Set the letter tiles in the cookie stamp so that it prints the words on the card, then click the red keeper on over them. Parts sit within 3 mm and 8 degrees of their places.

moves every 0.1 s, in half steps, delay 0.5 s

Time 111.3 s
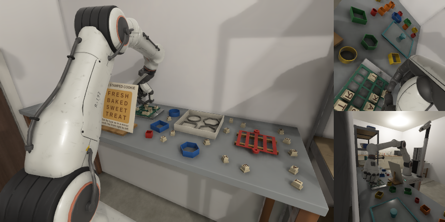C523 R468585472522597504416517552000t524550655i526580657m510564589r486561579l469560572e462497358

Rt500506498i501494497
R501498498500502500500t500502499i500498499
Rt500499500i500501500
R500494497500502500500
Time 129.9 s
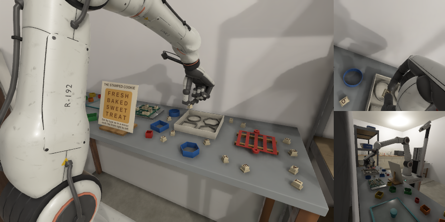C523 R520572433484598491568518571001t525550655i526581657m509563589r486559580l469560572e462479325

R408512569502486510500
R413516566501486508500
R424522559501486508500
R441526545502486507500
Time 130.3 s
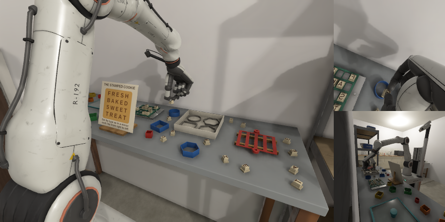C523 R499572449481597488559521578001t525550655i526581657m509564589r486561579l469560572e461481333

R461528527503490505500
R479526516502494504500
R493516505
hold
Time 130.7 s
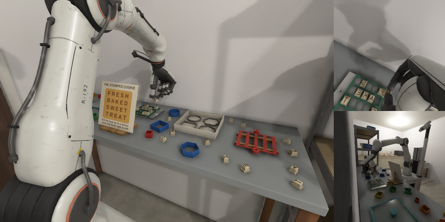C523 R480576463477596485549525584001t525550655i526581657m509564589r486561579l469560572e459486344

hold
R501498498
R501500498
R503506497502498501500
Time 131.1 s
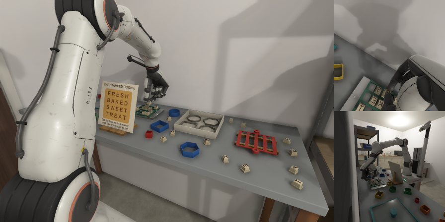C523 R474582468475596483543526586001t525550655i526581657m509564589r486561579l469560572e459489349

R503510497503498503500
R503512497
R501512498
R500508497
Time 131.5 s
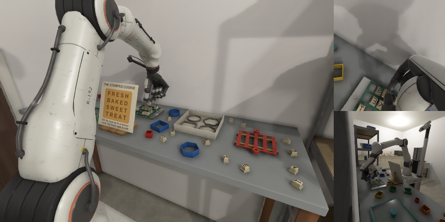C523 R474581468475596484544526586001t525550655i526581657m509564589r486561579l469560572e459489349

R500506497
R504502498
R507500501500498500500
R506500500
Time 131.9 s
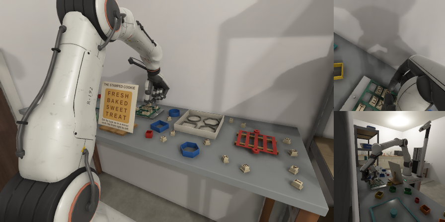C523 R475584468474595485543525587001t525550655i526581657m509564589r486561579l469560572e460489349

R501500498500500497500
R495500496502500488500
R493498496504500483500
R495498496503500487500
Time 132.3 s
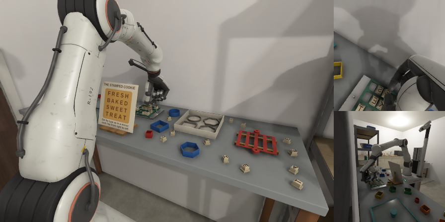C523 R475586468474595485542525587001t525550655i526581657m509564589r486561579l469560572e460490349

hold
R500500497
hold
hold
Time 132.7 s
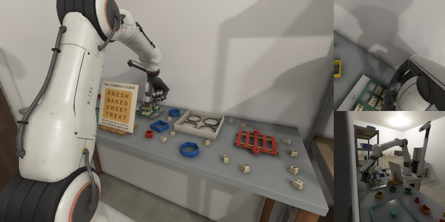C523 R475586468481597486544521587001t525550655i526581657m509564589r486561579l469560572e458489348

hold
R500498497500502500500t500504498i501496498
Rt500500501i500499500
R500498497501502498500t500499500i500501500
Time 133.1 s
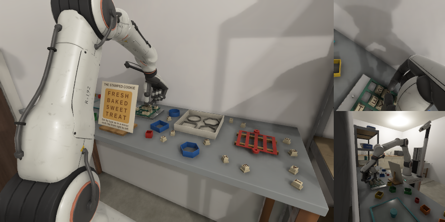C523 R475586468483598486544520587001t525550654i526581657m509564589r486561579l469560572e458489348

R501496498
R503474497t500499500i500502500
R505454494500504500500t500496500i499505500m500498506r500499502l500499502
R512452479501524498500i499505500m500497510r500497509l501497508
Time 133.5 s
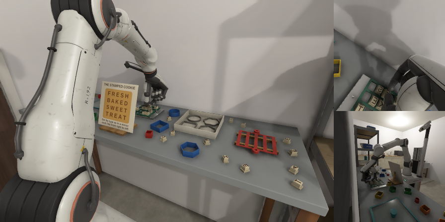C523 R475586468483598486545520587001t525550655i526581657m509564589r486561579l469560572e457489348

R522466464500548497500m500498511r500498506l501498505
R530478452500562494500m500500509r500499503l501498507
R535484446500568494500m500500503r500498505l501499506
R536488442498570493500m499501503r500497505
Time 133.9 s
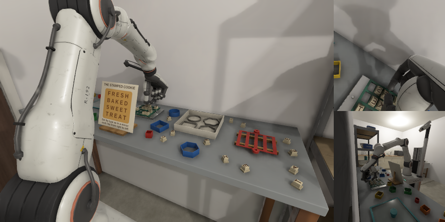C523 R475581468484598487547519586004t525548655i525584657m509563591r486561580l469559572e457487346

R540490437495574493500r500499504
R541492435494574495500m500501502r500500503l500500501
R544494435494576495500r500501502
R545494431494576495500m500500501r500501502
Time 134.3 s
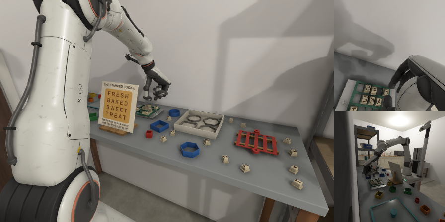C523 R481576459482598496578517560008t525546655i525588657m509561603r486557588l469556582e455483339

R545496431491574495500
R545496431490574497500
R544498432491574498500
R545500431490576499500
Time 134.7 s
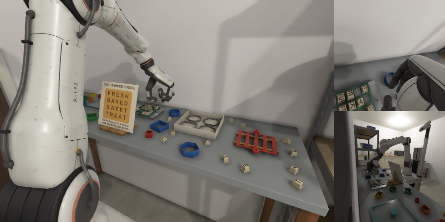C523 R490574446484599504599515508008t525546655i525588657m509562604r486556593l469556584e454482336

R545500431490576499500
R547502432492576501500
R545502434492574504500
R545502431491576505500
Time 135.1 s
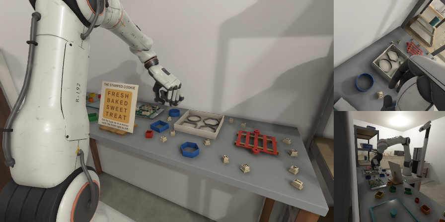C523 R500574432489599508588513453008t525546655i525588657m509562605r486557594l469556584e456483339

R544504432492576504500
R544504435493576505500
R543504437495576506500
R542506438495578506500
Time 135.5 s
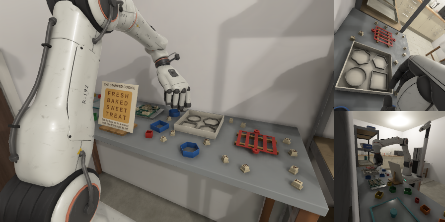C523 R510574418493599508549511413008t525546655i525588657m509562605r486557594l469556584e462486342

R537508440495578509500
R538506443496576507500
R535506446499576507500
R531510450499576507500
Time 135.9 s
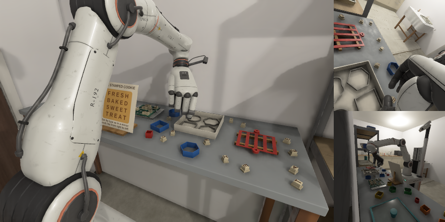C523 R519574404494599508493508401008t525546655i525588657m509562605r486557594l469556584e472488343

R526510457501572508500
R521512463500564506500
R516512472502552504500
R510512479503538503500
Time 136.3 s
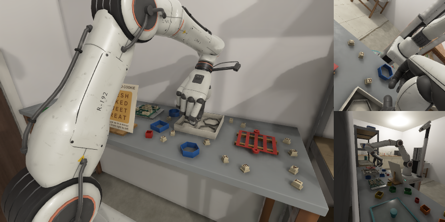C523 R527576392494599510438504421008t525546655i525588657m509562605r486557594l469556584e481490338

R507512485502524501500
R502506491502512501500
R501502496
hold
